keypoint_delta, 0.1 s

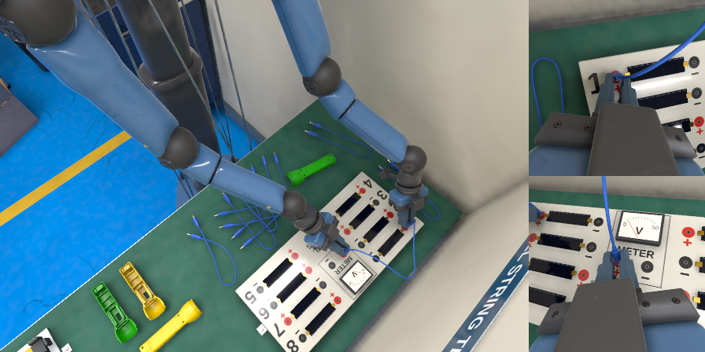R 218 938 223, 68 64 -35, -46 0 -89, 12. L 422 953 311, 18 86 -47, -92 -2 -39, 12. Base. Camera 1011, -1 90 44, 100 1 0

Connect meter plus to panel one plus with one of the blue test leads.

R494511502506482484517482505 L500501500511501505489500495 B500500500
